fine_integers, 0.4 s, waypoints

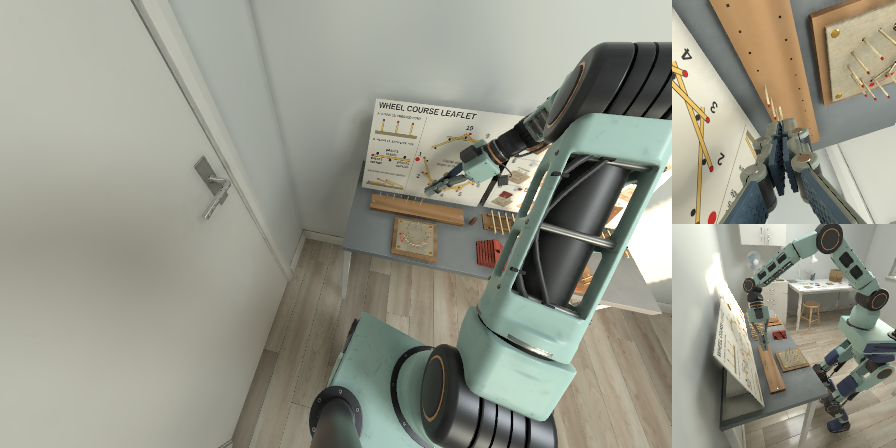R 552 126 105, -18 51 -84, -97 -23 7, 1. Camera -18 167 649, 48 26 -84, 47 -88 0
55208,12640,10506,-21439,17297,6938,78

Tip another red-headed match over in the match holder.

51218,20696,11601,-23583,21888,1969,29
